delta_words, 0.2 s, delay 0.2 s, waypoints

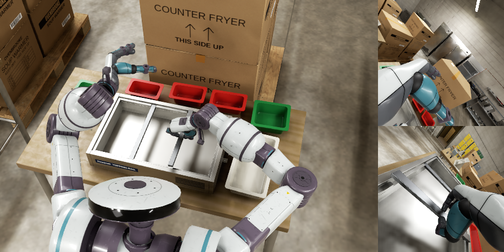R -54 1569 1182, 6 97 25, -96 -1 28, 5, tips 24 42 133, 26 79 135, 9 56 78. L -180 1027 1104, 81 20 54, 57 -8 -82, 119, tips 21 13 152, 30 -130 154, 6 -130 154. Base. Camera 1678, -1 78 62, 100 2 0

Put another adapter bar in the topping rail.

R right 1 down 7 away 2 tipaway 0 close 5t501506497i501494498m500500501 L up 1 near 1 tipaway 0 B500500500
